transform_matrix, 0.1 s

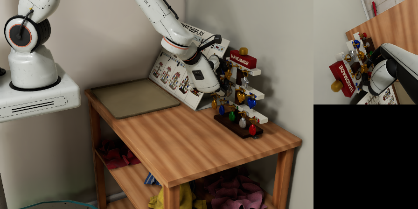R 691 -229 216, 89 42 -20, -5 -34 -94, 9, tips 24 46 154, 25 89 156, 9 64 92, -14 60 82, -31 59 74. Camera -146 -1335 726, 41 81 -42, 89 -45 -1
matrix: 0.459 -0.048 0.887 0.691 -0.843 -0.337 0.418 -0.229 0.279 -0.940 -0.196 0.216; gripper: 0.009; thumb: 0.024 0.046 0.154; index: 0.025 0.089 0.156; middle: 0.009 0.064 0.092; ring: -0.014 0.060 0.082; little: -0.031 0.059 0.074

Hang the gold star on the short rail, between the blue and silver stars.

matrix: 0.479 -0.005 0.878 0.695 -0.830 -0.330 0.451 -0.229 0.287 -0.944 -0.162 0.214; gripper: 0.000; thumb: 0.024 0.049 0.153; index: 0.025 0.086 0.155; ring: -0.014 0.060 0.081; little: -0.030 0.058 0.075
